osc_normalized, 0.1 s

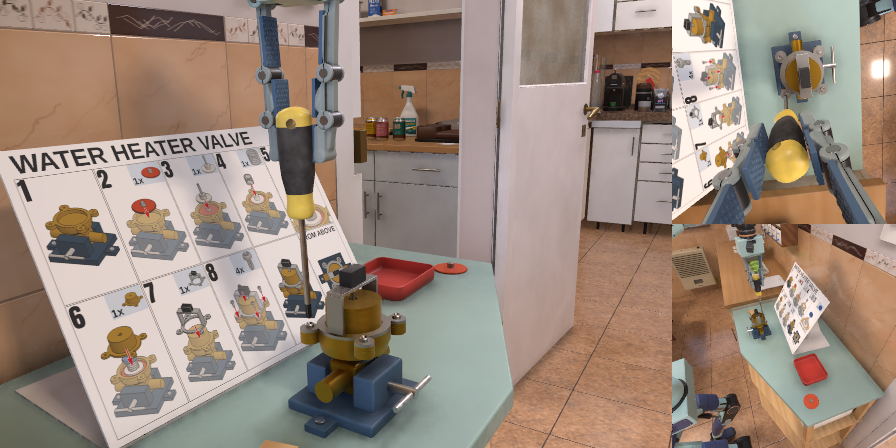R 508 251 1112, 0 0 -100, -100 1 0, 33. Base. Camera 239 718 1157, 44 -87 -23, -90 -44 -3

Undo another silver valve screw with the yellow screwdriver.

[-0.004, -0.001, -0.004, 0.000, 0.000, -0.133, 0.66, 0.000, 0.000, 0.000]
